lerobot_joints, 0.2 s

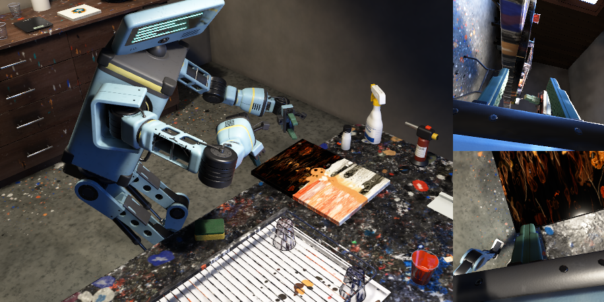R joints 110 34 -99 121 -120 67 49, 453 -60 812, 27 25 -93, 69 -73 1, 0. L joints 63 27 -23 46 -52 79 -15, 602 226 767, 25 -97 -1, 0 0 100, 60. Torso joints 376. Camera 497 -1456 1830, -9 82 -57, 100 7 -5
{"right_j1.pos": 110.1, "right_j2.pos": 34.1, "right_j3.pos": -98.9, "right_j4.pos": 120.7, "right_j5.pos": -120.4, "right_j6.pos": 67.3, "right_j7.pos": 49.0, "right_grip.pos": 0, "left_j1.pos": 62.9, "left_j2.pos": 26.8, "left_j3.pos": -23.1, "left_j4.pos": 45.9, "left_j5.pos": -51.9, "left_j6.pos": 79.3, "left_j7.pos": -15.0, "left_grip.pos": 54, "t1.pos": 376.5}

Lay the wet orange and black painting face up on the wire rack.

{"right_j1.pos": 109.9, "right_j2.pos": 40.1, "right_j3.pos": -100.9, "right_j4.pos": 125.6, "right_j5.pos": -119.8, "right_j6.pos": 65.7, "right_j7.pos": 45.2, "right_grip.pos": 1, "left_j1.pos": 63.4, "left_j2.pos": 25.6, "left_j3.pos": -23.5, "left_j4.pos": 45.0, "left_j5.pos": -52.3, "left_j6.pos": 78.6, "left_j7.pos": -15.5, "left_grip.pos": 54, "t1.pos": 375.7}
